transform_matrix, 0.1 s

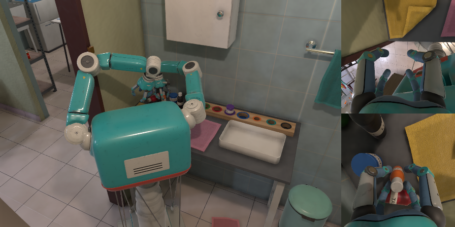R 542 -235 60, -23 -13 -97, 24 95 -18, 40, tips 0 -26 123, 26 0 124, 0 27 123, -26 0 123. L 269 -56 275, 34 30 -89, 1 -95 -31, 56, tips 0 34 123, 35 0 123, 0 -35 123, -35 0 123. Base. Camera -925 95 1020, 78 -20 -59, -27 -96 -3
right matrix: -0.943 0.244 -0.229 0.542 0.277 0.952 -0.128 -0.235 0.187 -0.184 -0.965 0.060; gripper: 0.040; thumb: 0.000 -0.026 0.123; index: 0.026 0.000 0.124; middle: 0.000 0.027 0.123; ring: -0.026 0.000 0.123
left matrix: 0.939 0.005 0.343 0.269 -0.102 -0.950 0.295 -0.056 0.327 -0.313 -0.892 0.275; gripper: 0.056; thumb: 0.000 0.034 0.123; index: 0.035 0.000 0.123; middle: 0.000 -0.035 0.123; ring: -0.035 0.000 0.123
base: 0.000 0.000 0.000

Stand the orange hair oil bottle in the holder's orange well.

right matrix: -0.943 0.244 -0.227 0.542 0.277 0.952 -0.127 -0.235 0.185 -0.183 -0.966 0.049; gripper: 0.032; thumb: 0.000 -0.021 0.123; index: 0.020 0.000 0.124; middle: 0.000 0.022 0.123; ring: -0.020 0.000 0.123
left matrix: 0.939 0.005 0.343 0.269 -0.102 -0.950 0.296 -0.056 0.327 -0.313 -0.892 0.275; index: 0.034 0.000 0.123; middle: 0.000 -0.034 0.123; ring: -0.034 0.000 0.123
base: 0.000 0.000 0.001
